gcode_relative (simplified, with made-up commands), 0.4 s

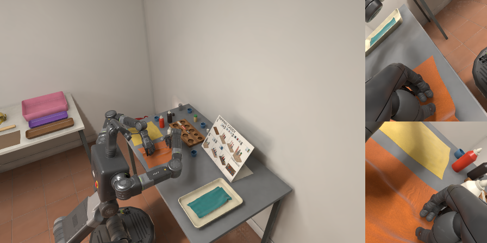R 543 154 31, 0 0 -100, 0 100 0, 18, tips 15 30 125, 21 63 126, 4 63 126, -13 64 122, -28 66 109. L 359 158 32, 0 -1 -100, 0 100 -1, 9, tips 15 -35 124, 21 -59 125, 4 -59 125, -13 -59 122, -28 -60 109. Base. Camera -29 -1149 1281, 39 72 -58, 87 -49 -2

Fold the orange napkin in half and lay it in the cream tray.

T1 G91 G1 X-0.7 Y-1.2 Z4.3 A0.0 B0.0 C0.0 S28.7
T1 M100 (thumb) -0.1 -5.2 -0.1
T1 M100 (index) 0.0 5.1 0.0
T1 M100 (middle) 0.0 5.3 -0.1
T1 M100 (ring) 0.0 5.0 0.0
T1 M100 (little) -0.1 5.1 0.1
T2 G91 G1 X0.1 Y0.0 Z4.1 A-0.4 B-0.3 C0.0 S21.2
T2 M100 (thumb) 0.0 5.2 0.1
T2 M100 (index) 0.1 -5.4 0.1
T2 M100 (middle) 0.0 -5.5 0.1
T2 M100 (ring) 0.0 -5.2 0.0
T2 M100 (little) -0.2 -6.1 0.2
